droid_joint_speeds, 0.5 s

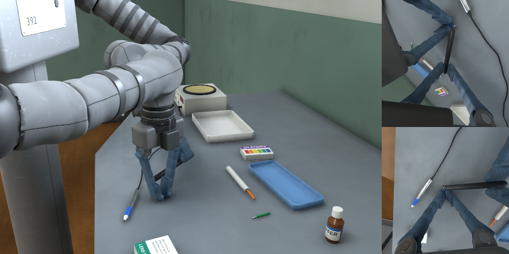R joints 58 41 -82 117 -152 108 76, 409 -145 13, 0 0 -100, 58 81 0, 3. L joints 53 17 -87 120 60 -118 5, 436 -47 55, 55 -13 -83, -62 60 -51, 10. Camera 607 -787 427, -19 91 -37, 98 20 0

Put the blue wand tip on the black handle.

[0.01, 0.08, 0.33, 0.08, 0.14, 0.19, 0.49, 0.98, -0.01, 0.04, 0.20, 0.11, 0.37, -0.37, 0.58, 0.93]
